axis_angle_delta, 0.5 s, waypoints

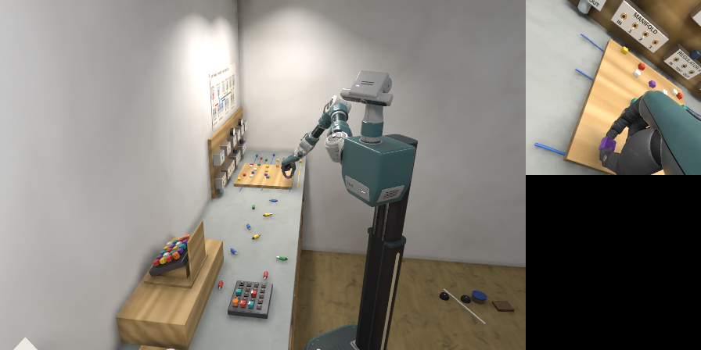R -10 -714 73, -1 0 -100, 74 -68 -1, 4, tips 15 32 124, 16 59 125, 7 44 64, -10 41 58, -22 41 52. Base. Camera 907 940 866, -38 -84 -39, -91 42 0

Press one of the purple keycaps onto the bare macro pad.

position: 10.7 4.9 2.7; rotation: -0.21 -0.33 0.92 1.1; gripper: 0.0; thumb: 0.2 1.6 -0.6; index: 0.2 -1.6 -0.6; middle: 0.0 0.1 -0.2; ring: -0.1 0.2 -0.2; little: 0.0 0.0 -0.1
base: 0.0 0.0 0.0
